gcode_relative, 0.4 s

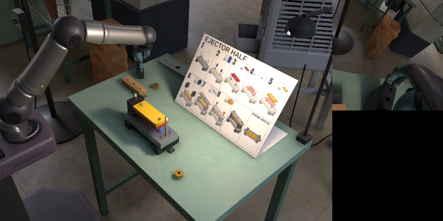R 631 33 55, 1 2 -100, 45 89 2, 54, tips 15 12 124, 24 81 125, 6 81 125, -10 41 61, -21 40 55. Base. Camera -164 -1069 918, 50 58 -64, 76 -65 0

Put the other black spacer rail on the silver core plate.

G91 G1 X-6.6 Y-12.5 Z52.1 A-0.1 B0.3 C-2.0 S39.2
M100 (middle) 0.5 -0.5 1.0
M100 (ring) 0.1 0.8 -3.9
M100 (little) -0.8 0.3 -2.7
